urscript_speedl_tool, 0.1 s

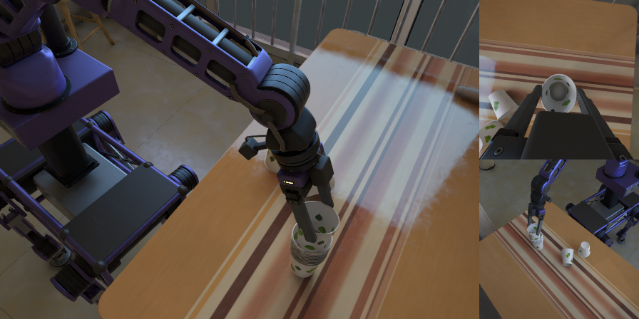R 132 538 318, 33 92 -19, -51 1 -86, 63. Camera 732, 0 77 64, 100 0 0

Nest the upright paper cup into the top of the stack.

speedl(in_tool([-0.040, 0.005, 0.105, 0.00, 0.00, 0.00]), a=5)
rq_move(61)
